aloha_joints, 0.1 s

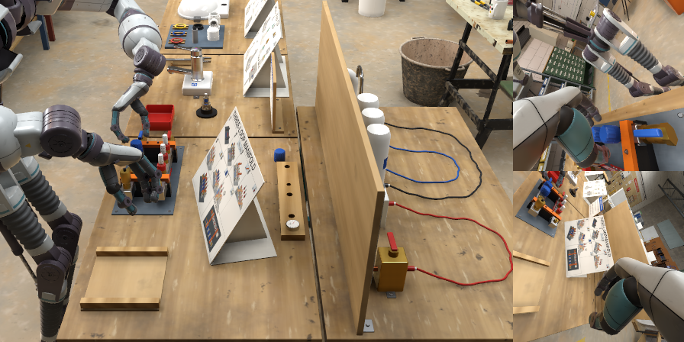R joints 107 108 -95 120 98 -47 -56, 490 -582 336, 37 -30 -88, 57 82 -3, 36, tips 21 30 153, 30 86 155, 5 87 155. L joints 67 61 -84 131 100 -51 -105, 363 60 129, 27 -46 -84, 85 52 -1, 54, tips 21 -21 153, 30 -96 155, 5 -95 155. Torso joints 543. Base. Camera 731 -1712 1185, 2 83 -56, 100 -2 1
[1.172, 1.057, -1.470, 2.288, 1.748, -0.883, -1.837, 0.46, 0.021, -0.021, 0.153, 0.030, -0.096, 0.155, 0.005, -0.095, 0.155, 1.873, 1.877, -1.654, 2.087, 1.703, -0.821, -0.985, 0.30, 0.021, 0.030, 0.153, 0.030, 0.086, 0.155, 0.005, 0.087, 0.155, 0.543, 0.000, 0.000, 0.000]

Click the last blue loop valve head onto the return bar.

[1.202, 1.086, -1.429, 2.288, 1.781, -0.871, -1.723, 0.45, 0.021, -0.021, 0.153, 0.030, -0.094, 0.154, 0.006, -0.095, 0.155, 1.872, 1.876, -1.654, 2.086, 1.703, -0.821, -0.984, 0.30, 0.021, 0.030, 0.153, 0.030, 0.086, 0.155, 0.005, 0.086, 0.155, 0.543, 0.000, 0.000, 0.000]
